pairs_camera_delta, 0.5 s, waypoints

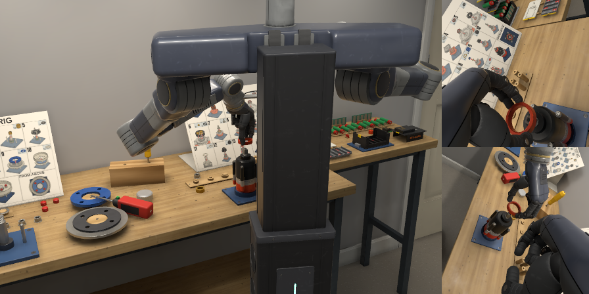R 280 -143 1586, 3 94 34, -98 9 -16, 7, tips 18 31 106, 18 63 108, 6 44 74, -10 40 66, -21 39 59. L 80 -29 1584, 2 94 35, -35 34 -87, 40, tips 15 -17 124, 23 -73 125, 6 -73 125, -10 -42 56, -22 -41 51. Base. Camera 743, -2 -93 -36

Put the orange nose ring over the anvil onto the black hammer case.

R: position x=-1 y=+0 z=+0 rotation rx=+0.0 ry=+0.0 rz=-0.1 grip=-1 thumb thumb_x=+0 thumb_y=-1 thumb_z=+1 index index_x=+0 index_y=+0 index_z=+0 middle middle_x=+0 middle_y=-1 middle_z=-1 ring ring_x=+0 ring_y=+0 ring_z=+0 little little_x=+0 little_y=+0 little_z=+0 | L: position x=+0 y=+8 z=+3 rotation rx=+0.1 ry=-0.1 rz=-0.3 grip=-15 thumb thumb_x=+0 thumb_y=-12 thumb_z=-2 index index_x=-1 index_y=+6 index_z=-1 middle middle_x=+0 middle_y=+7 middle_z=-2 ring ring_x=+0 ring_y=+1 ring_z=+1 little little_x=+1 little_y=+1 little_z=+1 | base forward=+0 left=+0 turn_left=+0.0
